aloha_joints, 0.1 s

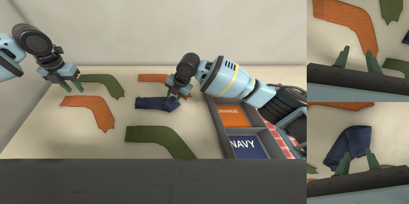R joints 91 28 -75 93 71 -87 97, 529 -100 890, 8 12 -99, -57 -81 -15, 40. L joints 112 59 -87 101 90 -92 42, 500 343 984, 1 0 -100, 1 -100 0, 43. Torso joints 443. Base. Head 0 54. Camera 166 0 1346, 59 0 -81, 0 -100 0
[1.956, 1.037, -1.524, 1.758, 1.569, -1.606, 0.728, 0.39, 1.595, 0.489, -1.311, 1.623, 1.242, -1.517, 1.692, 0.36, 0.443, 0.000, 0.000, 0.000, 0.001, 0.940]

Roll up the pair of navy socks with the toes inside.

[1.955, 1.037, -1.524, 1.757, 1.569, -1.606, 0.727, 0.39, 1.547, 0.591, -1.278, 1.742, 1.220, -1.438, 1.705, 0.36, 0.443, 0.000, 0.000, 0.000, 0.001, 0.940]
